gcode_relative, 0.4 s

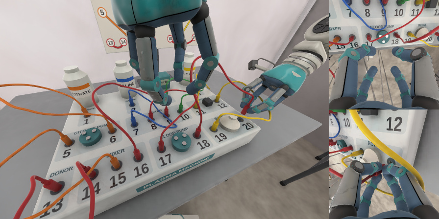R 399 -239 874, -21 58 -79, -43 -78 -46, 7, tips 0 -14 122, 4 0 122, 0 6 122, -14 0 121. L 306 -11 999, 9 -19 -98, 92 -37 15, 40, tips 0 27 123, 27 0 124, 0 -27 123, -27 0 123. Base. Head 0 41. Camera 161 0 1077, 75 0 -66, 0 -100 0

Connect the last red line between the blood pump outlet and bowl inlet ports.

T1 G91 G1 X-1.3 Y-0.5 Z-12.7 A-2.0 B-1.5 C0.0 S0.0
T2 G91 G1 X0.0 Y0.0 Z0.0 A0.0 B0.0 C0.0 S40.3
